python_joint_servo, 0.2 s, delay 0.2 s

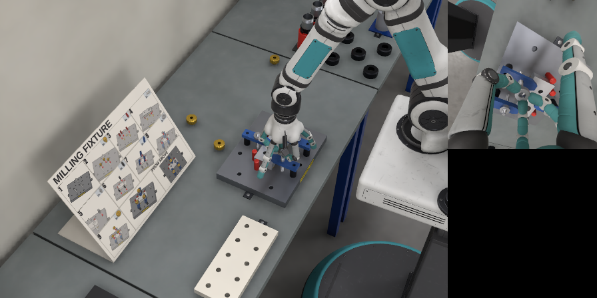R joints -10 21 136 0 23 41, 413 63 105, 1 0 -100, 86 -50 1, 20, tips 0 -18 132, 99 -32 140, 11 15 132, -10 15 132, -89 -29 145. Torso joints 772. Base. Camera 18 1176 1497, 30 -58 -76, -90 -44 -2
arm.servo_j([-0.175, 0.367, 2.375, -0.006, 0.393, 0.707])
arm.gripper.move(0.020)
arm.move_thumb(0.000, -0.018, 0.132)
arm.move_index(0.099, -0.032, 0.140)
arm.move_middle(0.011, 0.015, 0.132)
arm.move_ring(-0.010, 0.015, 0.132)
arm.move_little(-0.089, -0.029, 0.145)
torso.move(0.772)
base.move(0.000, 0.000, 0.000)

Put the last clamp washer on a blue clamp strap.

arm.servo_j([-0.182, 0.393, 2.375, 0.005, 0.375, 0.724])
arm.gripper.move(0.005)
arm.move_thumb(0.000, -0.012, 0.128)
arm.move_index(0.100, -0.032, 0.140)
arm.move_middle(0.007, 0.010, 0.129)
arm.move_ring(-0.006, 0.011, 0.129)
